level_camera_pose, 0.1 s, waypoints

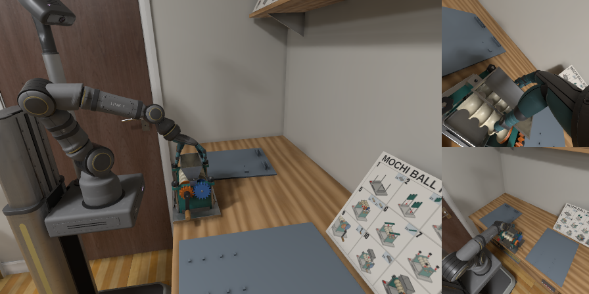R -132 387 868, -1 100 2, 98 0 18, 81, tips 12 -10 103, 20 89 104, 5 90 105. Base. Camera 1391, -2 37 93, 100 5 0
R467597467499600502598500518081t500500500i500500500m500500500 B500500500

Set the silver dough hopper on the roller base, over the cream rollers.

R467593467499600502598500518081 B500499500
